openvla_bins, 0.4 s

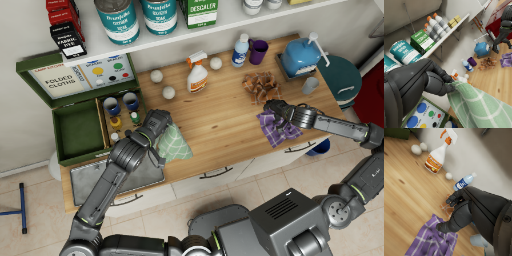R 326 -53 1094, -3 34 94, -43 -85 29, 53, tips 13 7 105, 18 72 106, 3 72 105, -11 73 102, -24 74 92. L -75 -17 823, 18 -2 98, -41 91 9, 0, tips 12 -30 105, 18 -43 106, 5 -42 107, -11 -38 102, -23 -40 92. Base. Camera 2077, 1 -37 -93

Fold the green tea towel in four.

128 128 128 128 128 128 167 128 128 128 128 128 128 128 128 128 128 128 128 128 128 128 128 128 128 128 128 128 0 128 128 128 128 128 128 128 128 128 128 128 128 128 128 128 128 128 128
